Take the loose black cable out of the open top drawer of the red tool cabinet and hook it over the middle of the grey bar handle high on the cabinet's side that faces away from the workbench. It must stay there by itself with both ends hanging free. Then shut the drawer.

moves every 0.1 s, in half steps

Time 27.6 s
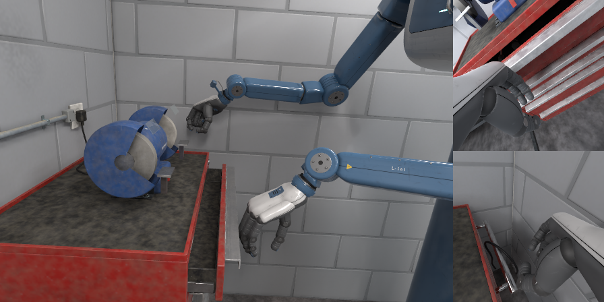C517 R466572553469591471433500574016t524540655i524594656m509562606r486557594l470556584e618516564 L530616417501600500600499501040t521464677i530403678m505403678r482402673l461399655e656536356

L429492497
L439492496
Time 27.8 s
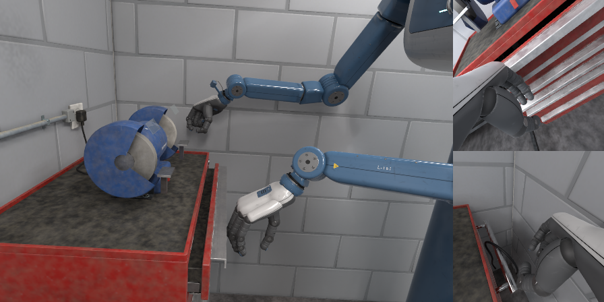C517 R466572553469591471433500574016t524540655i524594656m509562606r486557594l470556584e618516564 L523616417501600500600499501040t521464677i530403678m505402678r482402673l461399655e649536357

L449492496m500496500
L461494498
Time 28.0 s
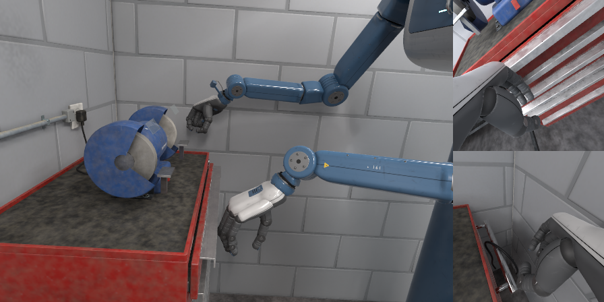C517 R466572553469591471433500574016t524540655i524594656m509562606r486557594l470556584e618516564 L518616417501600500600499501041t521464677i530403678m505402678r482402673l461399655e644536358

L471494499
L486494498
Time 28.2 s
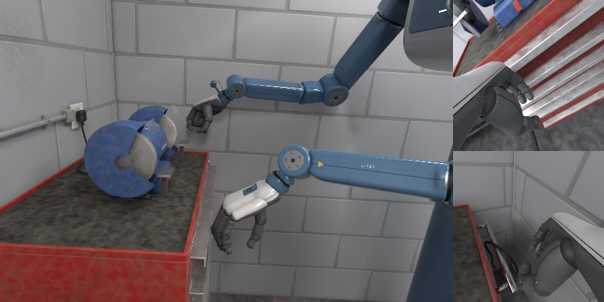C517 R466572553469591471433500574016t524540655i524594656m509562606r486557594l470556584e618516564 L516615417500600500600499501042t521464677i530403678m505399678r482402673l461399655e641536359

Lm500502500
Lm500504500
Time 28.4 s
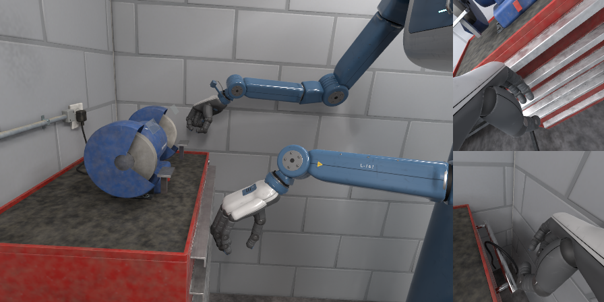C517 R466572553469591471433500574016t524540655i524594656m509562606r486557594l470556584e618516564 L515615417500600500600500501042t521464677i530403678m505400678r482402673l461399655e641536359

hold
hold
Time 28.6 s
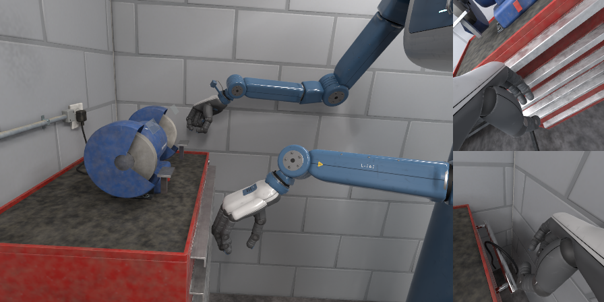C517 R466572553469591471433500574016t524540655i524594656m509562606r486557594l470556584e618516564 L515615417500600500600500501040t521464677i530403678m505402678r482402673l461399655e641536359

L502500498
L510498498
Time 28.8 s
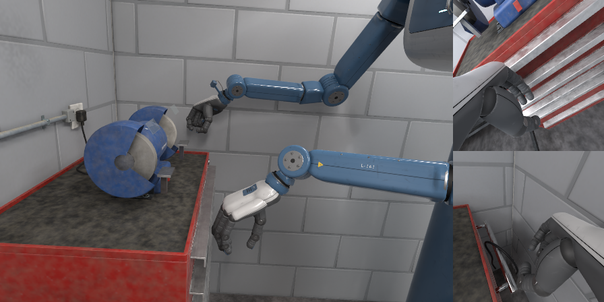C517 R466572553469591471433500574016t524540655i524594656m509562606r486557594l470556584e618516564 L515615417500600500600500501040t521464677i530403678m505403678r482402673l461399655e641536359

L524496498
L540494498
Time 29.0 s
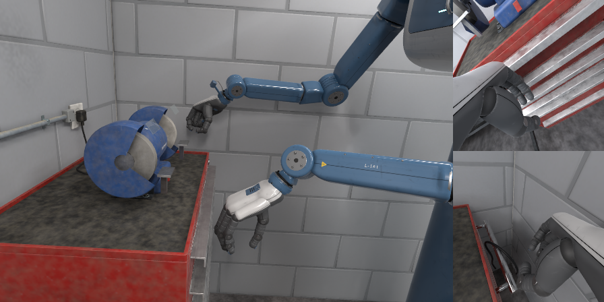C517 R466572553469591471433500574016t524540655i524594656m509562606r486557594l470556584e618516564 L517615417500600500600500501040t521464677i530403678m505403678r482402673l461399655e643536358

L554492497
L562490498e544500485
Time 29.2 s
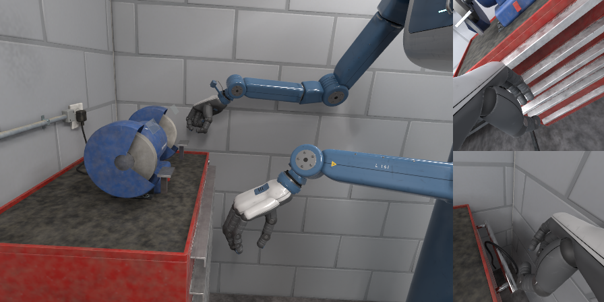C517 R466572553469591471433500574016t524540655i524594656m509562606r486557594l470556584e618516564 L524614416500600500600500501040t521464677i530403678m505403678r482402673l461399655e648536357

L565492500e544498485
L557494499e539498488
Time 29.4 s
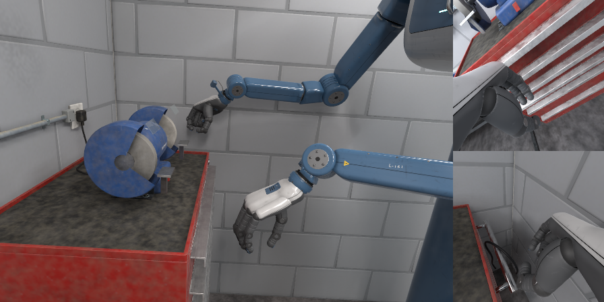C517 R466572553469591471433500574016t524540655i524594656m509562606r486557594l470556584e618516564 L531613417499600500600501501040t521464677i530403678m505403678r482402673l461399655e654536355

L546496499
L530498499
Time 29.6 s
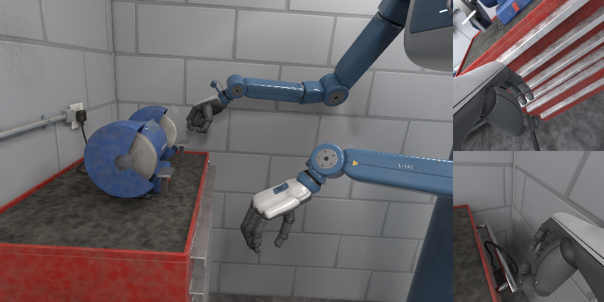C517 R466572553469591471433500574016t524540655i524594656m509562606r486557594l470556584e618516564 L535613416499600500600501501040t521464677i530403678m505403678r482402673l461399655e658536354

L514498500
hold
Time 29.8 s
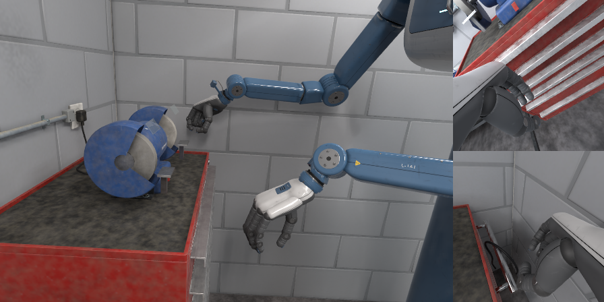C517 R466572553469591471433500574016t524540655i524594656m509562606r486557594l470556584e618516564 L536613417500600500600500501040t521464677i530403678m505403678r482402673l461399655e659536354

hold
L502498498
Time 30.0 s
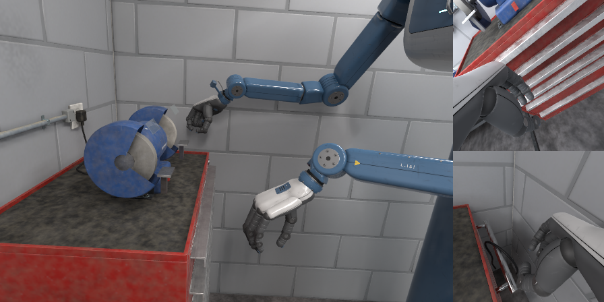C517 R466572553469591471433500574016t524540655i524594656m509562606r486557594l470556584e618516564 L536613417500600500600500501040t521464677i530403678m505403678r482402673l461399655e659536354

hold
L504498497
L506498497
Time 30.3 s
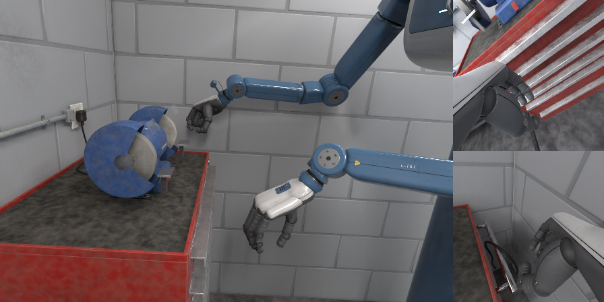C517 R466572553469591471433500574016t524540655i524594656m509562606r486557594l470556584e618516564 L536613417500600500600500501040t521464677i530403678m505403678r482402673l461399655e659536354

hold
hold
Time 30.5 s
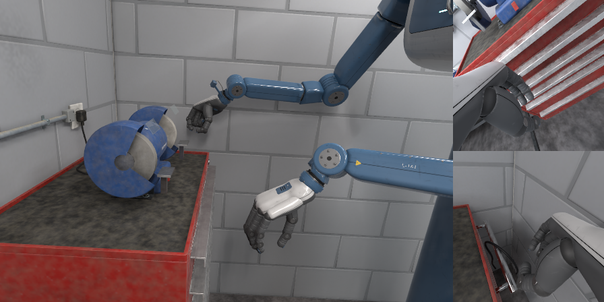C517 R466572553469591471433500574016t524540655i524594656m509562606r486557594l470556584e618516564 L537613416500600500600500501040t521464677i530403678m505403678r482402673l461399655e660536354

hold
hold
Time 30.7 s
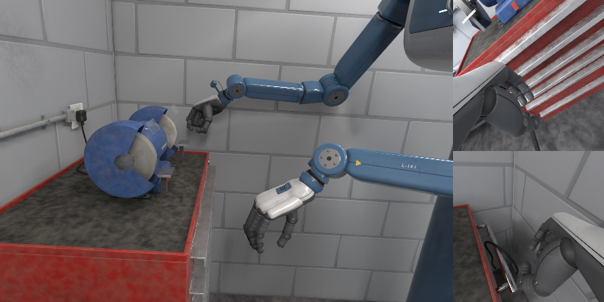C517 R466572553469591471433500574016t524540655i524594656m509562606r486557594l470556584e618516564 L537613416500600500600500501040t521464677i530403678m505403678r482402673l461399655e660536354

hold
hold
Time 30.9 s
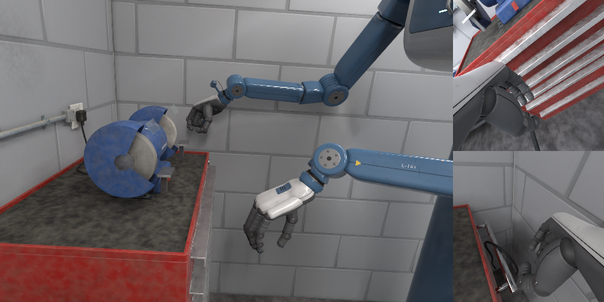C517 R466572553469591471433500574016t524540655i524594656m509562606r486557594l470556584e618516564 L537613416500600500600500501040t521464677i530403678m505403678r482402673l461399655e660536354

hold
hold
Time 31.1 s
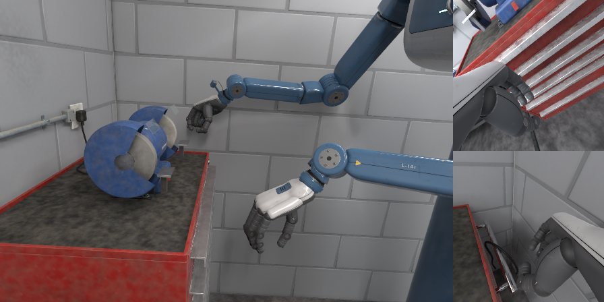C517 R466572553469591471433500574016t524540655i524594656m509562606r486557594l470556584e618516564 L537613416500600500600500501040t521464677i530403678m505403678r482402673l461399655e660536354

done
